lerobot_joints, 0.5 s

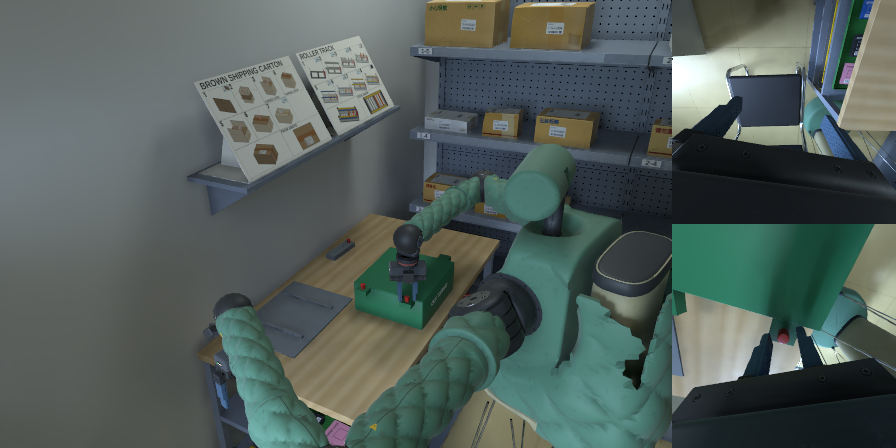R joints 84 37 -89 135 84 -91 146, 495 -35 130, 1 0 -100, -74 -67 0, 34. L joints 60 104 -58 126 97 -88 24, 473 606 223, 0 0 -100, 0 -100 0, 110. Torso joints 632. Base. Camera -370 1120 1103, 64 -63 -44, -72 -69 -5
{"right_j1.pos": 83.8, "right_j2.pos": 36.9, "right_j3.pos": -89.4, "right_j4.pos": 135.2, "right_j5.pos": 83.6, "right_j6.pos": -91.4, "right_j7.pos": 146.1, "right_grip.pos": 31, "left_j1.pos": 59.7, "left_j2.pos": 103.5, "left_j3.pos": -57.7, "left_j4.pos": 126.2, "left_j5.pos": 96.9, "left_j6.pos": -88.1, "left_j7.pos": 24.5, "left_grip.pos": 100, "t1.pos": 631.7, "forward.pos": 0.0, "left.pos": 0.0, "turn_left.pos": 0.0}

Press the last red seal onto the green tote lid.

{"right_j1.pos": 86.1, "right_j2.pos": 38.9, "right_j3.pos": -86.5, "right_j4.pos": 133.2, "right_j5.pos": 87.8, "right_j6.pos": -92.8, "right_j7.pos": 142.0, "right_grip.pos": 31, "left_j1.pos": 59.7, "left_j2.pos": 103.5, "left_j3.pos": -57.6, "left_j4.pos": 126.2, "left_j5.pos": 96.9, "left_j6.pos": -88.1, "left_j7.pos": 24.5, "left_grip.pos": 100, "t1.pos": 631.6, "forward.pos": 0.0, "left.pos": 0.0, "turn_left.pos": 0.0}
